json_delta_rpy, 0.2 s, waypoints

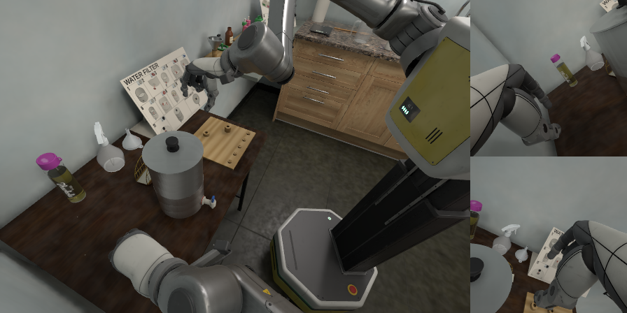R 703 -86 371, 23 -8 -97, 80 -55 23, 39, tips 12 13 134, 16 88 136, 7 47 80, -11 44 71. L 781 280 224, 32 -19 -93, -80 46 -37, 16, tips 15 -28 134, 16 -74 135, 7 -46 80, -11 -44 71. Base. Camera 624 433 710, -6 -68 -73, -100 0 9

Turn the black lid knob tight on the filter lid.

{"right": {"position": {"x": -25.6, "y": -41.9, "z": 0.7}, "rotation": {"roll": -4.3, "pitch": -3.4, "yaw": 17.1}, "thumb": {"thumb_x": 0.0, "thumb_y": 0.0, "thumb_z": -0.5}, "index": {"index_x": 0.4, "index_y": 0.6, "index_z": 0.0}, "middle": {"middle_x": -0.2, "middle_y": 0.2, "middle_z": -0.2}, "ring": {"ring_x": -0.1, "ring_y": 0.0, "ring_z": -0.1}}, "left": {"position": {"x": 0.0, "y": 0.4, "z": -0.3}, "rotation": {"roll": 0.1, "pitch": 0.0, "yaw": 0.0}, "thumb": {"thumb_x": -0.3, "thumb_y": 0.5, "thumb_z": 0.2}, "index": {"index_x": -0.1, "index_y": 0.4, "index_z": 0.0}, "middle": {"middle_x": -0.1, "middle_y": -0.2, "middle_z": 0.1}, "ring": {"ring_x": 0.0, "ring_y": 0.6, "ring_z": -0.6}}, "base": {"forward": -0.1, "left": 0.0, "turn_left": 0.0}}
